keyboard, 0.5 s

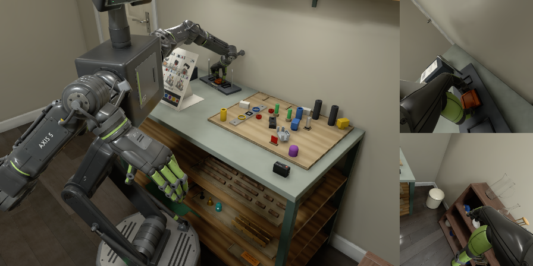R -96 443 484, 0 100 0, 96 0 -27, 96, tips 15 -12 123, 21 106 124, 4 106 125, -13 107 122, -28 104 102. L 108 764 1732, 0 100 1, 58 0 -81, 33, tips 14 -22 124, 23 -70 125, 6 -71 124, -10 -43 56, -22 -42 51. Base. Camera 801, -1 55 84, 100 1 0

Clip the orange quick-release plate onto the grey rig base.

R> d1 r1 w3 L> r17 w1 z14 thumb -4 45 13 index 1 -26 5 middle 1 -26 6 ring 0 0 2 little 0 1 1
